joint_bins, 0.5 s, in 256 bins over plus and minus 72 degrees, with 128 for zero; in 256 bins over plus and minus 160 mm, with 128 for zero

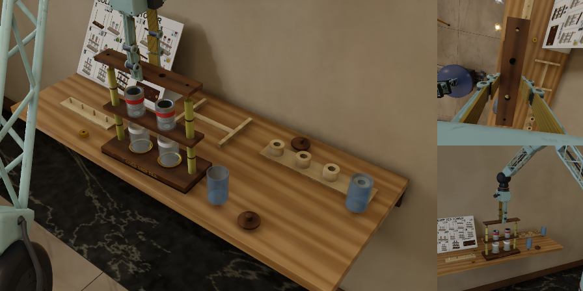R joints -16 37 98 1 45 -62, 794 218 322, 0 1 -100, 98 -21 0, 57. Torso joints 162. Base. Camera -164 -387 957, 72 30 -63, 39 -92 0

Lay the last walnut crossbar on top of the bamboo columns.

128 129 128 128 127 128 69 128 128 128 128
